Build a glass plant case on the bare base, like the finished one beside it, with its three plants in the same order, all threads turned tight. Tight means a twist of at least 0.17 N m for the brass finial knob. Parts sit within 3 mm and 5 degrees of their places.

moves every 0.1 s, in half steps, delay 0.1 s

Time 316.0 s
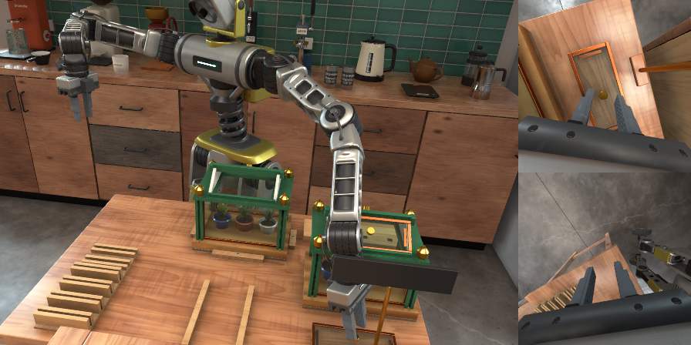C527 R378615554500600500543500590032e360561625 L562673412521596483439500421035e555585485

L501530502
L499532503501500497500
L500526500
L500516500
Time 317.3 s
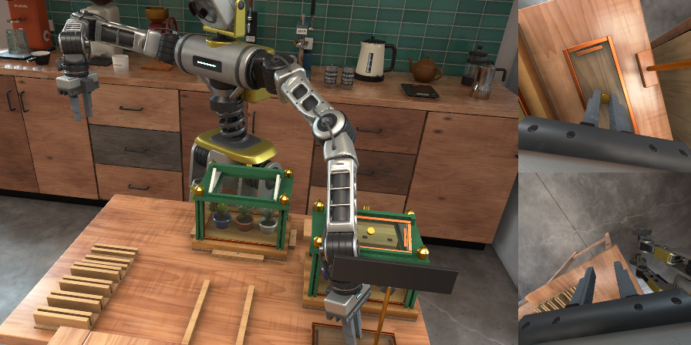C527 R378615554500600500543500590032e360561625 L562679413522596483439501421015e552589484

L502438499
L500420500
L498412501
L500410500
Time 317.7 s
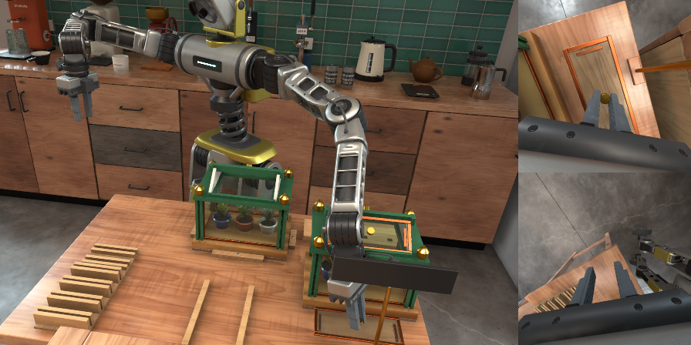C527 R378615554500600500543500590032e360561625 L562663413523596483439501421015e560580487

L499412498
L500412500
L497412503
L494412506502500499500
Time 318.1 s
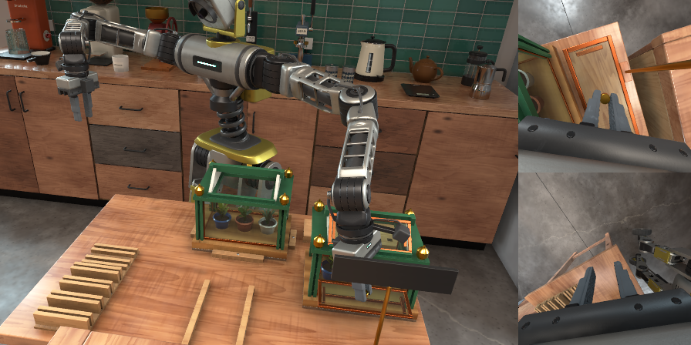C527 R378615554500600500543500590032e360561625 L562644413522596483439501421015e566575491

L487414517504500501500
L477420531508500499500
L463430548512500498500
L453442560516500499500
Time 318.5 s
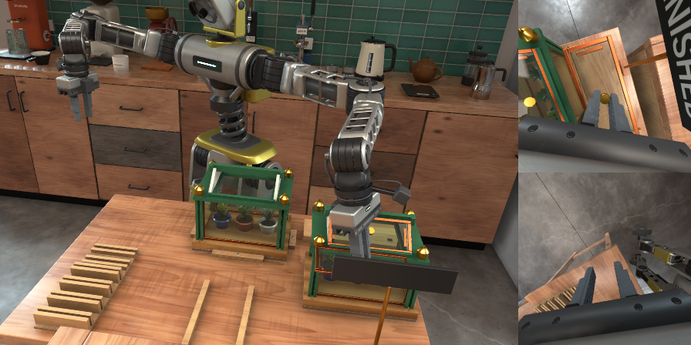C527 R378615554500600500543500590032e360561625 L557626419523597488439505421015e569572493

L444460573518500498500
L437476582520500497500
L434484587523500499500e501494504
L432486588523500499500e498492501
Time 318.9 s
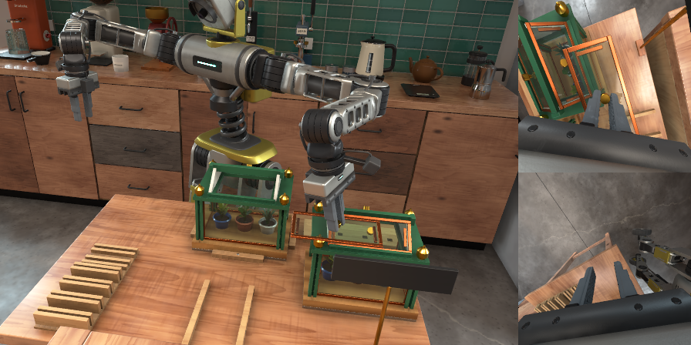C527 R378615554500600500543500590032e360560625 L545619436525597502439517423015e571571495

L432486588523500499500e495492497
L432488588523500499500
L432486588523500499500
L432486588523500499500
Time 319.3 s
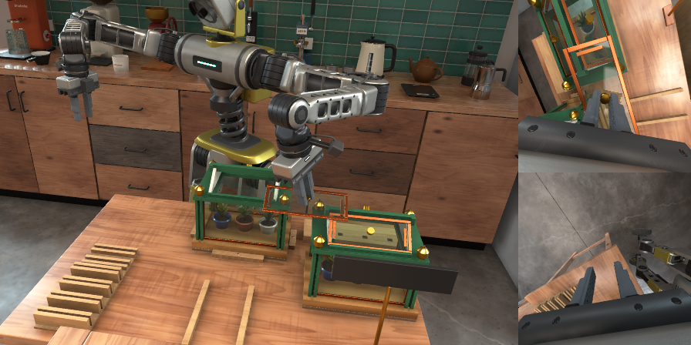C527 R378615554500600500543500590032e360561625 L529616457526595518439531427015e570570494

L432486588523500499500
L430486589523500499500
L430486589523500499500e473480482
L432488588523500499500
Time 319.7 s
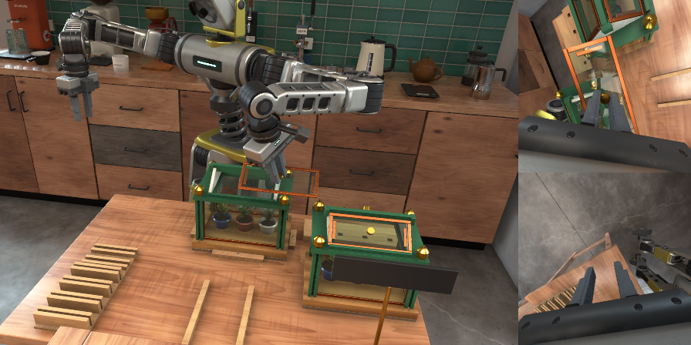C527 R378615554500600500543500590032e360561625 L515612476528590532439543433015e565568491

L432490588523500499500
L434498585523500501500
L441524575521498499500
L453550562519498500500
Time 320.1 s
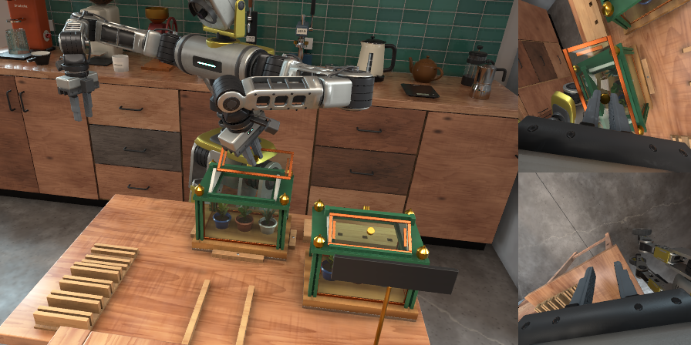C527 R378615554500600500543500590032e360561625 L503613491529585543440551439015e557565486

L471568539
L485570520506498500500
L494556508
L497536503
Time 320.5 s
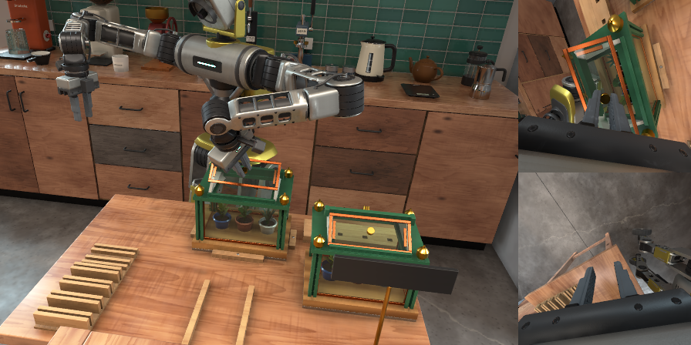C527 R378615554500600500543500590032e360561625 L500628497529583549440555442015e553569483

L498516501
L500504500
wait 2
L500500500
L497504499500502500500
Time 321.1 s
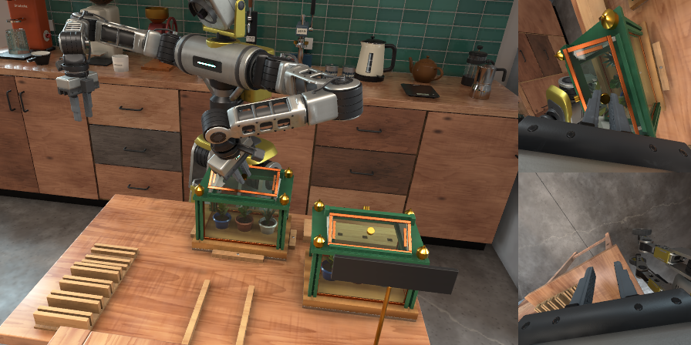C527 R378615554500600500543500590032e360561625 L500629497529583548440555442015e553570483

L497506499
L497508499
L500508500
L500508500
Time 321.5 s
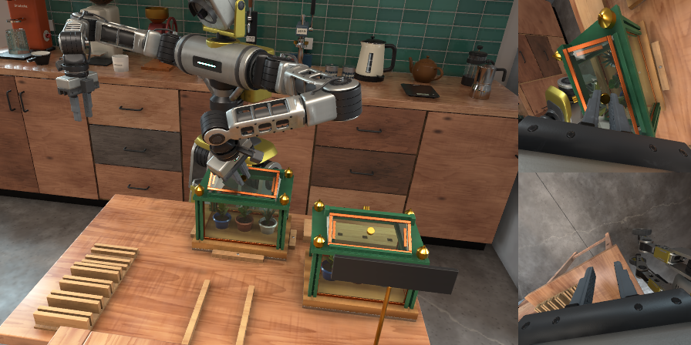C527 R378615554500600500543500590032e360561625 L499631496529583548440555442015e552570483

L502506499
L504502499
L504500499
L502502499499500498500
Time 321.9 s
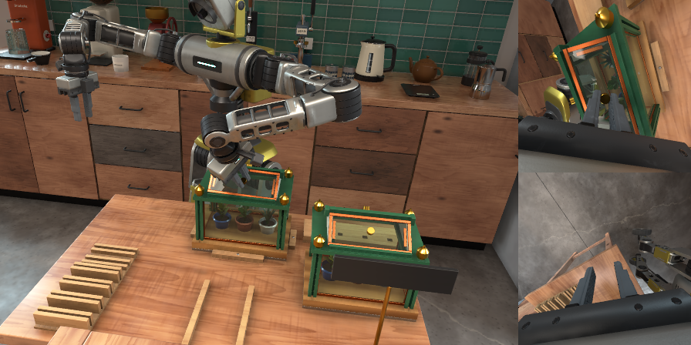C527 R378615554500600500543500590032e360561625 L500632496529583548440555442015e553570483

L500504500499500496500
L500504500498500494500
L499502503497500497500
L499502503492500501500
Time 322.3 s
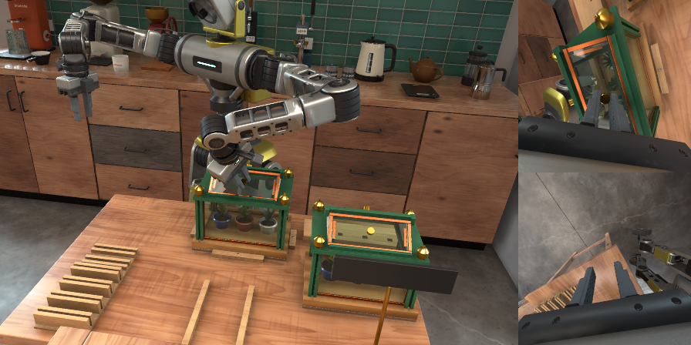C527 R378615554500600500543500590032e360561625 L500633496531582547441556441015e552570482

L499502503488500502500
L499504503488500502500
L499504503492500501500
hold
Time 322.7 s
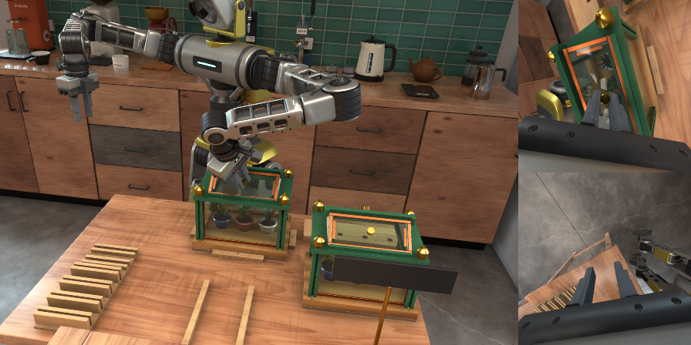C527 R378615555500600500543500590032e360561625 L499633497530587540441550437015e553570483

hold
L501502502498500501517
hold
L501502502
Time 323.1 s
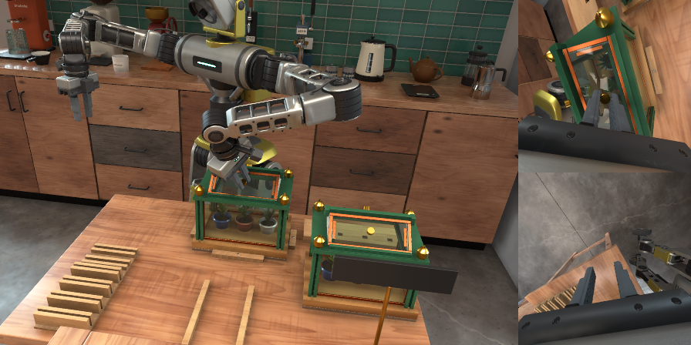C527 R378615554500600500543500590032e360561625 L499633497530587539440549436032e553570483

hold
L501498502
L501484502
L500464500e503482503
L499440496
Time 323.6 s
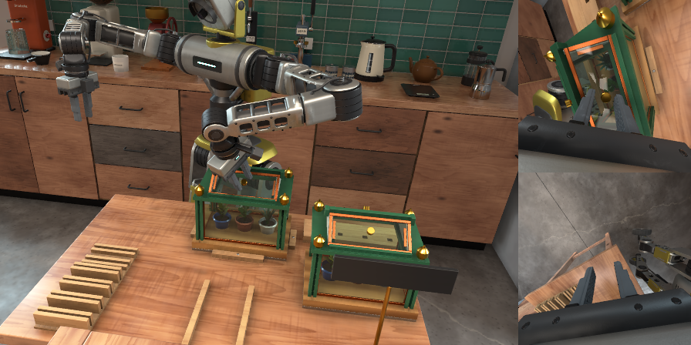C527 R378615554500600500543500590032e360561625 L499631497530587539440549436032e553568483

L497424492498500501500
L492420477491500505500
L487428460485500511500
L482456445479500518500
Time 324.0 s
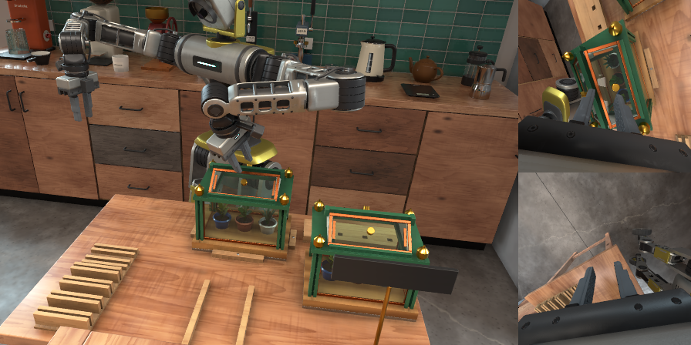C527 R378615554500600500543500590032e360561625 L498615493527590535439544434032e555564485

L478486436475500519500
L480506435477500518500
L482514445478500516500
L487514460483500512500
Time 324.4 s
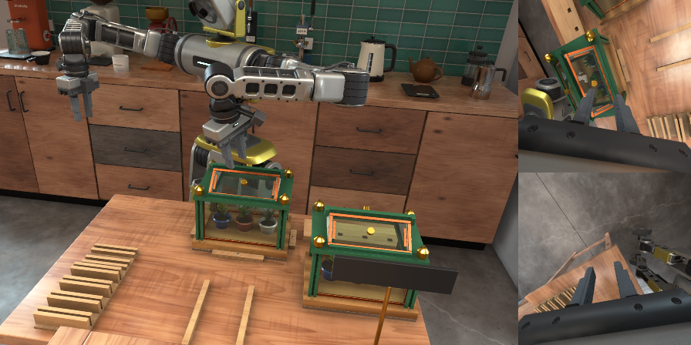C527 R378615554500600500543500590032e360561625 L494612480514597519434524428032e556564486

L492510475490500508500
L496506489495500504500
L499502496
hold
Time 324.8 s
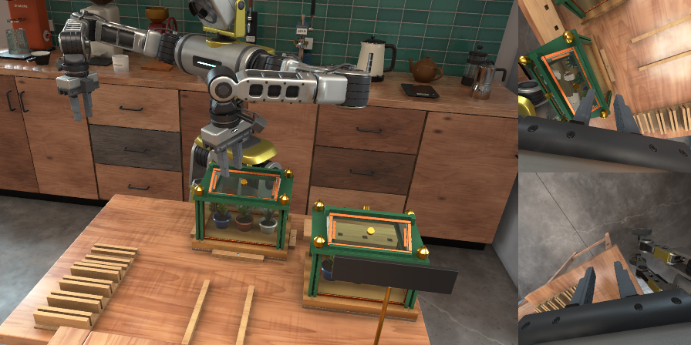C527 R378615554500600500543500590032e360561625 L492614476509599512433516427032e557564486

hold
hold
hold
hold
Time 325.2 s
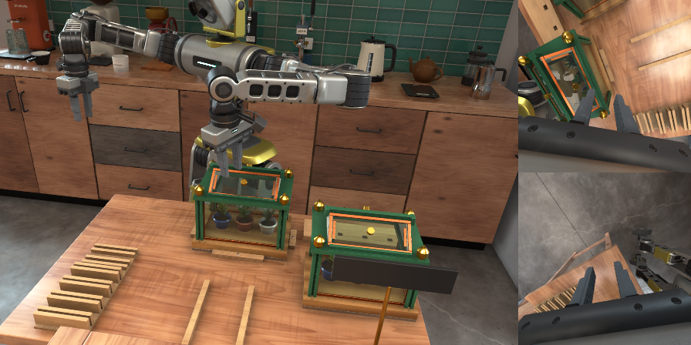C527 R378615554500600500543500590032e360561625 L492614476509599512433515427032e557564486

hold
hold
hold
hold
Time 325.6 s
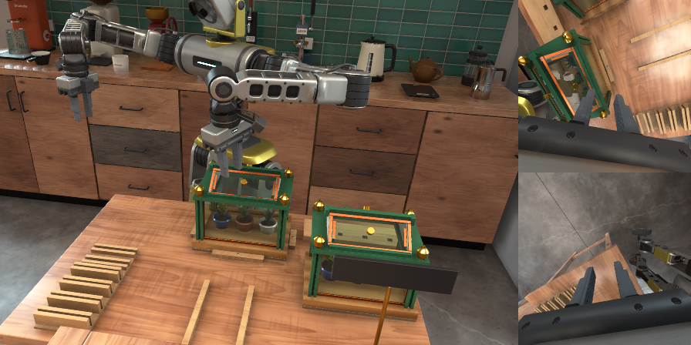C527 R378615554500600500543500590032e360561625 L492614476509599512433515427032e557564486

done
